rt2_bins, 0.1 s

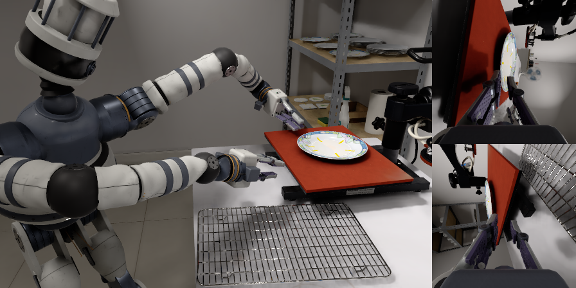R 411 356 868, 19 92 -34, -7 -33 -94, 24. L 326 647 884, 90 -27 -34, 33 -9 94, 13. Camera 818 -330 1304, -60 68 -42, 76 65 -3

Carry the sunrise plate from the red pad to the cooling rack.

0 128 128 128 128 128 128 203 132 127 126 128 128 128 228
